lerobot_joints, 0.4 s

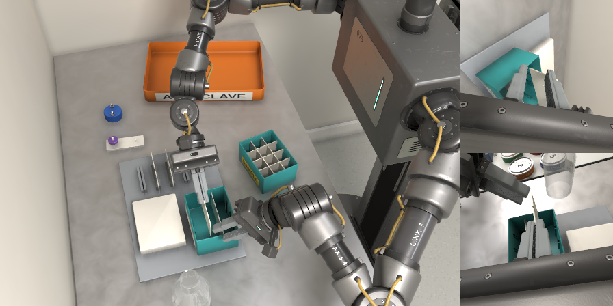R joints 93 10 -116 84 -7 18 -95, 559 131 145, -3 84 -53, 100 4 0, 1. L joints 56 47 -55 135 -78 -54 36, 531 223 128, 74 -23 -63, 55 -34 77, 28. Torso joints 700. Camera 657 810 1174, -15 -61 -78, -97 23 0
{"right_j1.pos": 93.1, "right_j2.pos": 10.0, "right_j3.pos": -116.0, "right_j4.pos": 83.7, "right_j5.pos": -7.1, "right_j6.pos": 18.1, "right_j7.pos": -94.8, "right_grip.pos": 1, "left_j1.pos": 55.8, "left_j2.pos": 47.4, "left_j3.pos": -55.2, "left_j4.pos": 134.7, "left_j5.pos": -78.1, "left_j6.pos": -53.6, "left_j7.pos": 36.2, "left_grip.pos": 25, "t1.pos": 699.9}

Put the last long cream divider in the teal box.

{"right_j1.pos": 92.3, "right_j2.pos": 9.7, "right_j3.pos": -116.3, "right_j4.pos": 82.9, "right_j5.pos": -6.8, "right_j6.pos": 18.2, "right_j7.pos": -95.4, "right_grip.pos": 0, "left_j1.pos": 55.9, "left_j2.pos": 47.4, "left_j3.pos": -55.3, "left_j4.pos": 134.6, "left_j5.pos": -78.3, "left_j6.pos": -53.6, "left_j7.pos": 36.3, "left_grip.pos": 25, "t1.pos": 699.9}
